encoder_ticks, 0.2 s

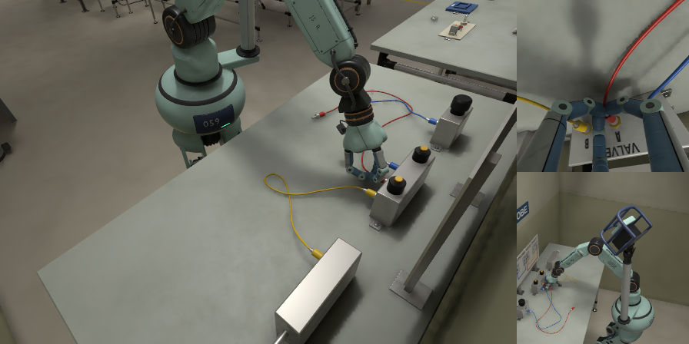R joints -22 38 94 -24 16 -15, 586 226 886, 43 10 -90, 47 83 31, 0, tips 0 -2 132, 8 6 132, -11 -1 132. Torso joints 269. Camera 941 -205 1430, -66 26 -71, 42 90 -6
1799,2479,3115,1780,2233,1876,0,0,-2,132,8,6,132,-11,-1,132,269

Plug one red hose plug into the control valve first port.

1799,2477,3117,1775,2230,1881,0,0,6,128,0,0,127,-2,1,127,269
